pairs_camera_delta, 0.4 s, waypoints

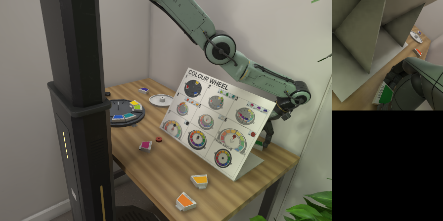R 380 130 1052, 6 91 40, -80 -19 56, 45, tips 19 22 149, 31 88 151, 8 85 150, -13 48 80. Base. Camera 615, 5 -88 -47

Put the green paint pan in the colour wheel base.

position x=+1 y=-2 z=-2 rotation rx=+0.6 ry=-0.2 rz=+0.1 grip=-18 thumb thumb_x=+2 thumb_y=+16 thumb_z=-3 index index_x=-1 index_y=-9 index_z=-2 middle middle_x=+0 middle_y=-7 middle_z=-3 ring ring_x=+0 ring_y=+0 ring_z=-6 | base forward=+0 left=+0 turn_left=+0.0
